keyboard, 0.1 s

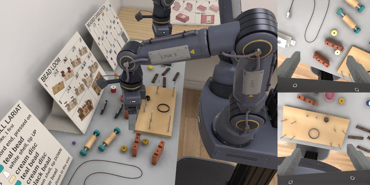R 103 516 948, 1 100 0, -10 0 99, 91. L -5 580 616, 0 100 0, -14 0 99, 92. Base. Camera 813, 3 62 79, 100 -4 0

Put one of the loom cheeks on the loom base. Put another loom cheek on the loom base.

R> a12 f24 s8 q7 x40 L> d15 f22 w3 q8 x40
